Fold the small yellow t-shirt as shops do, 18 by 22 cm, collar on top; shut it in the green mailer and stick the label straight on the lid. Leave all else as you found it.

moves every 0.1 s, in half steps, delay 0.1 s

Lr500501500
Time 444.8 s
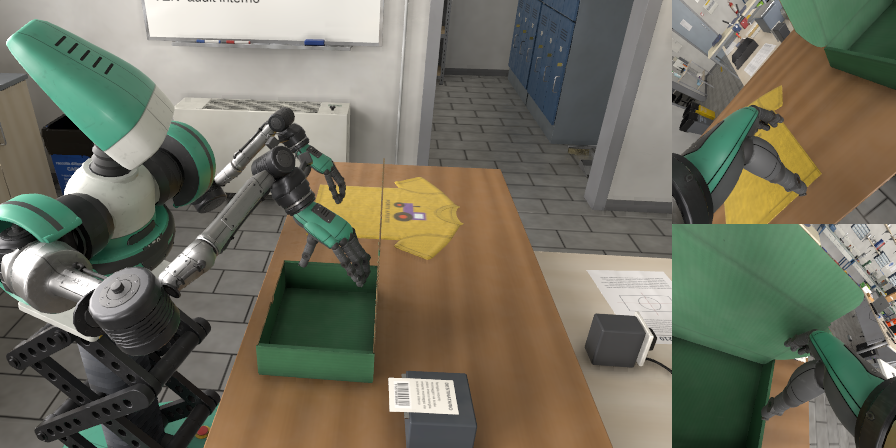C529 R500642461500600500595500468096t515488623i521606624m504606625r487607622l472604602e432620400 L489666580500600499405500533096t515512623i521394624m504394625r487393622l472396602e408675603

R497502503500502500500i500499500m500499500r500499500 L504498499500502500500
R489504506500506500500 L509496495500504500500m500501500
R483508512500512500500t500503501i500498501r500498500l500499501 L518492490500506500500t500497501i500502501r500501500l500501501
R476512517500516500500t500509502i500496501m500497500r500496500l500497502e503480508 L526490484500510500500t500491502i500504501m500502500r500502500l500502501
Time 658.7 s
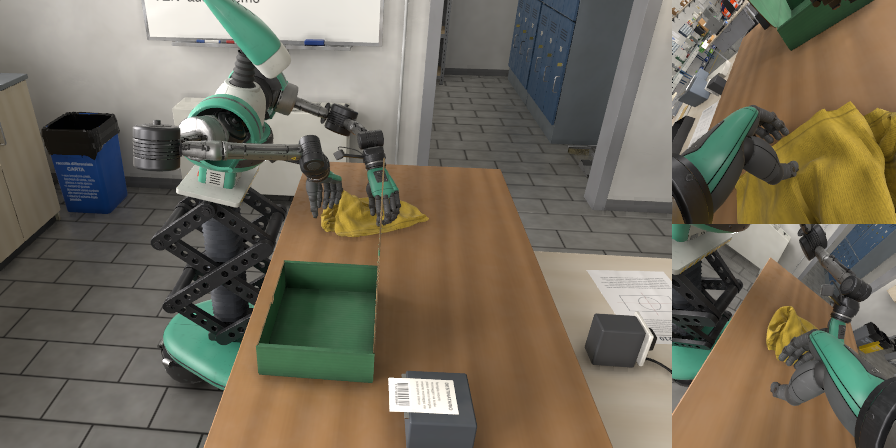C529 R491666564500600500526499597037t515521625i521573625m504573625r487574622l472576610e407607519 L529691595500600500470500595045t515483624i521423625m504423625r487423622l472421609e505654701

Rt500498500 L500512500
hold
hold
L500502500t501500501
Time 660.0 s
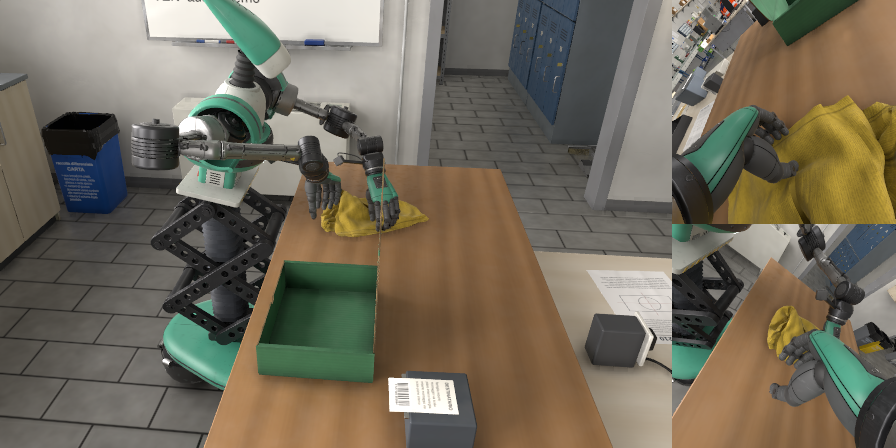C529 R490666563500600500526500597040t515519625i521574625m504574625r487574622l472577610e407606519 L529695596500600500470500595041t515481624i521425625m504424625r487426622l472425609e505656701

L499504503t504465484i499520494m501513497r500505500l500505500
L499502503t502481492m501510498r500507500l500507500
R500498500 L499500504t501490496i500513497m500507499r500507500l500507500
L499502504t501492497i500512497r500506500l500506500
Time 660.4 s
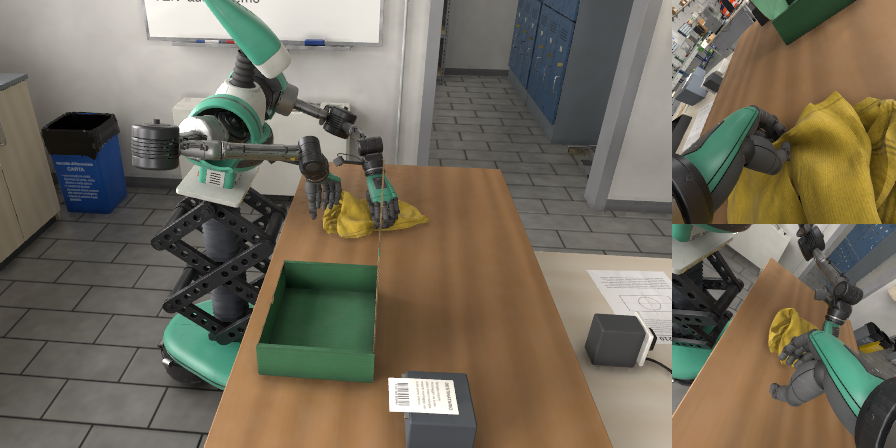C529 R490666563500600500526500597040t515519625i521574625m504574625r487574622l472577610e407606519 L529696596500600500470500595002t517453617i520437623m504435623r487432622l472431609e504656702

Lt501493497i500512497m500505499r500505500l500504500
L499502503t501491496i500513496m500506499r500504500l500504500
hold
L498502505t501485494i499516495m500507498r500502500
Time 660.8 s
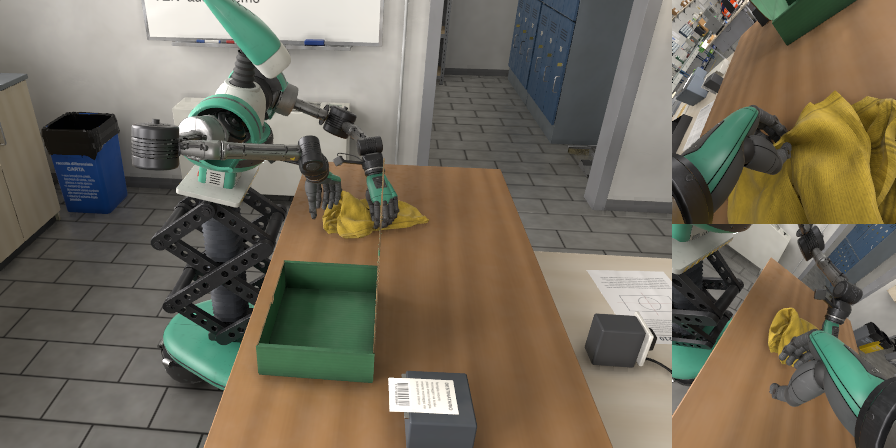C529 R490666563500600500526500597040t515519625i521574625m504574625r487574622l472577610e407606519 L529695596500600499470501595002t517454618i521437624m504437624r487439622l472437609e504656703

Lt502478488i499520492m501510496r500502500l500501500
Li499521492l500501500
L501504502t502478488i499521492r500502500l500502500
Lt502476486i499523491m500510496
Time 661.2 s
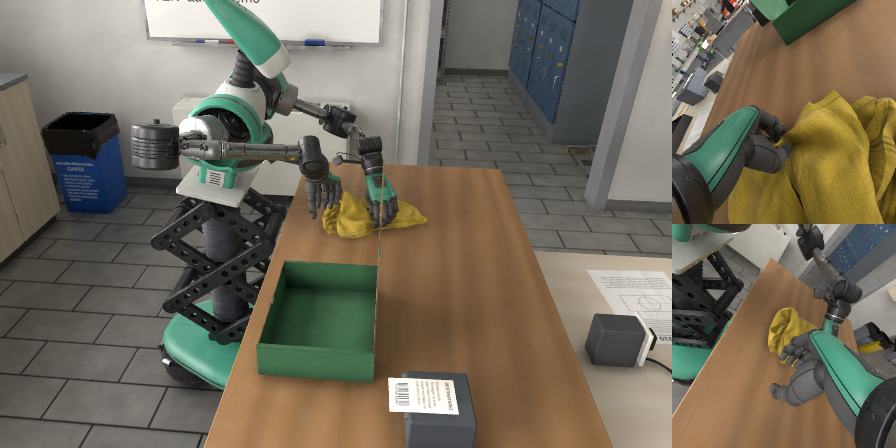C529 R490666563500600500526500597040t515519625i521574625m504574625r487574622l472577610e407606519 L528695597500600499470501595001t518454619i521437625m505439624r487441622l472439609e504656703

L499504504t503475486m500511496r500502500
Lt503475485i498524491l501501500
Lt502474484m500512495r500502500l501501500
L499504503i496525490l500502500
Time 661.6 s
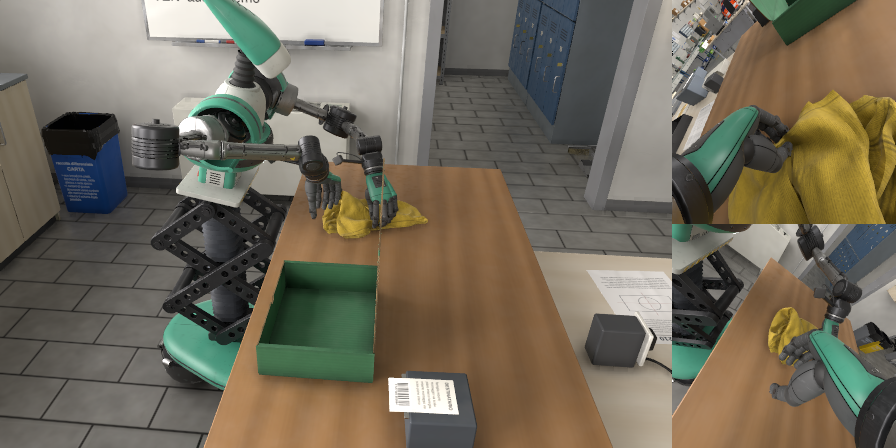C529 R490666563500600500526500597040t515519625i521574625m504574625r487574622l472577610e407606519 L528695597500600499470501595000t518453619i520437625m504440624r487443622l472441609e504656703

Lt503474485r500502500
Lt504473484i504525490m501510496l500502500
hold
Li503526490m502511496r500501499
Lt504473483i504526489
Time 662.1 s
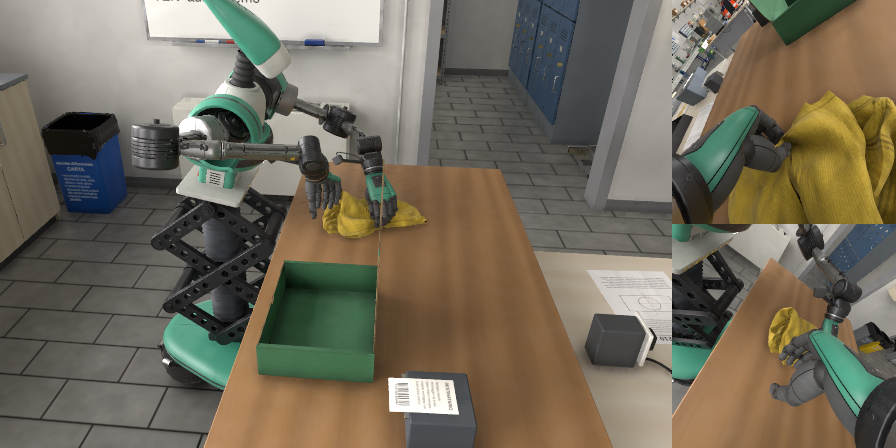C529 R490666563500600500526500597040t515519625i521574625m504574625r487574622l472577610e407606519 L528695597500600499470501595000t517453619i515438625m503442624r487445622l472443609e504656704

Lt504472483i504527489r500501500l500501500
Lm500511495r500502500
Lm500511495l500501500
Lt502471483m500511495l500501500
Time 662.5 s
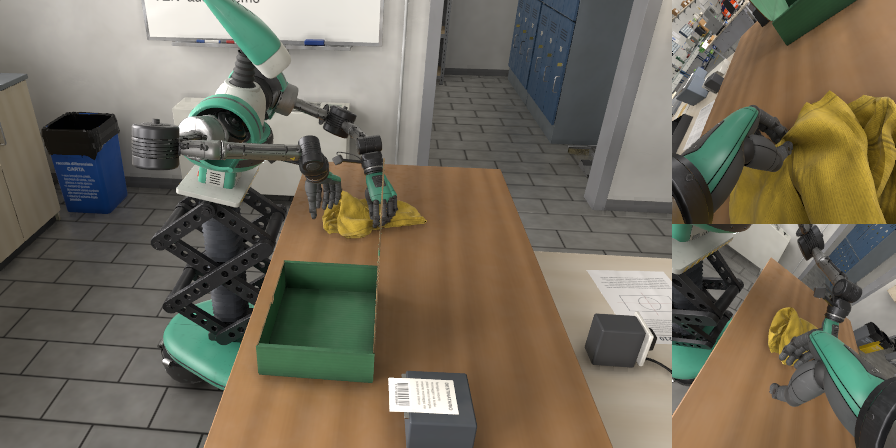C529 R490666563500600500526500597040t515519625i521574625m504574625r487574622l472577610e407606519 L528695597500600499470501595000t519453620i520438626m504443625r487446622l472444609e504656704

Li501528488m501511495
Lt503471482
L501502502r500501500l500501500
L501496502m501512494
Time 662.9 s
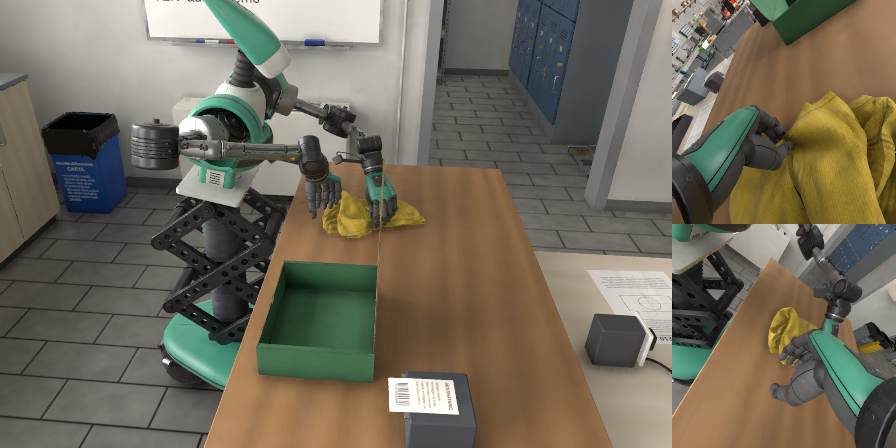C529 R490666563500600500526500597040t515519625i521574625m504574625r487574622l472577610e407606519 L528695598500600499470501595000t520452620i521438626m504443625r487447621l472445609e504656704

L499486504
L499474504
L500464506500502500500r500501500l500501500
L501458510
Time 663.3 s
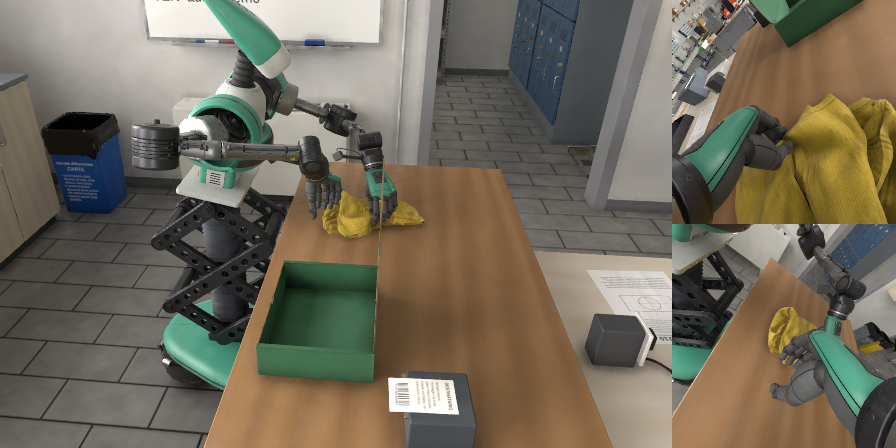C529 R490666563500600500526500597040t515519625i521574625m504574625r487574622l472577610e407606519 L528692598500600499470500595000t520452620i521438626m503445624r487448621l472446609e505655704

L502454512500504500500t501470481i498529487
L503454514500504500500
L503456516500506500500
L506456517500506500500
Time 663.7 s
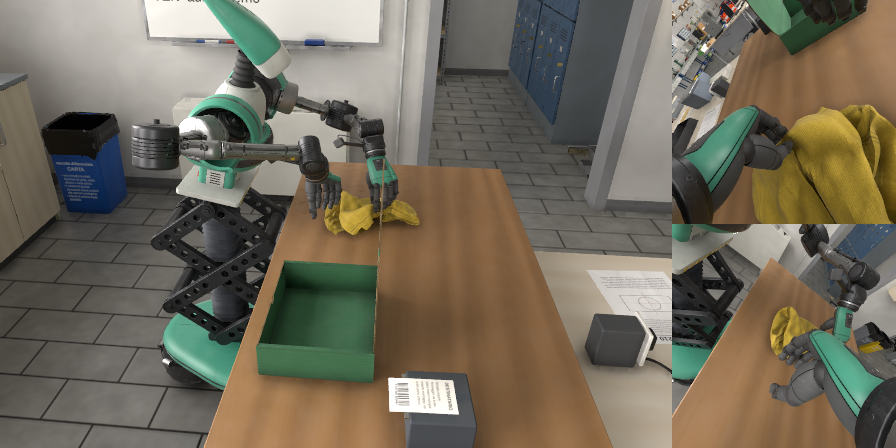C529 R490666563500600500526500597040t515519625i521574625m504574625r487574622l472577610e407606519 L529683601500600500473500596000t520452620i522438626m503445624r487449622l472447609e506652706

L506456517500506500500
L505456520500506500500e506474513
L506458523502506499500
L509460525501506502500
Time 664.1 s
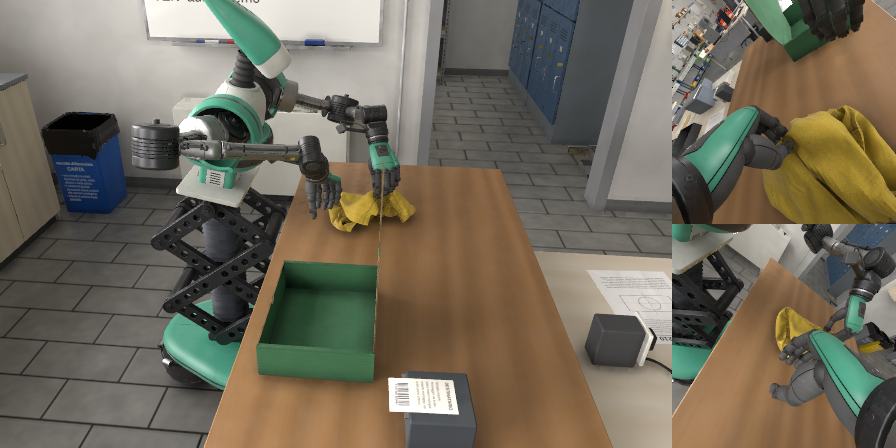C529 R490666563500600500526500597040t515519625i521574625m504574625r487574622l472577610e407606519 L530674605500600500477500597000t520452620i522437626m503445624r487449622l472447609e507648708

L509460525501506502500
L510460528500506500500
L510462528
L509468525500504500500
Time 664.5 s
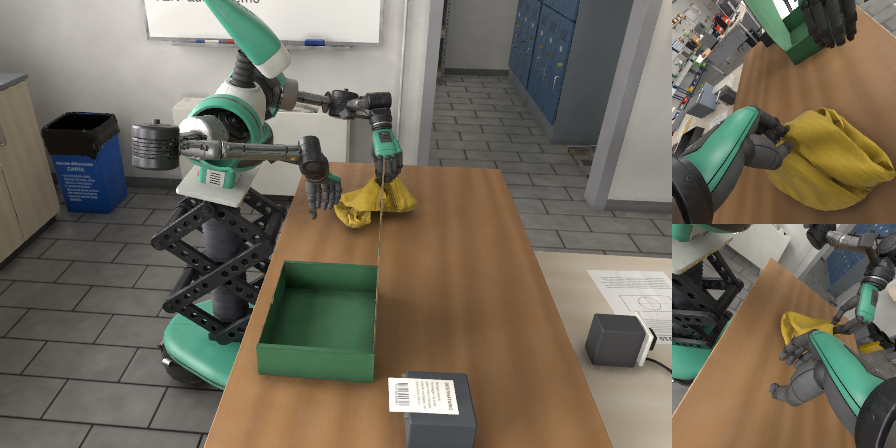C529 R490666563500600500526500597040t515519625i521574625m504574625r487574622l472577610e407606519 L532666610500600500481500598000t520452620i522437627m503445624r487449622l472447609e507644711

L507474519
L505482515500504500500
L504488511
hold
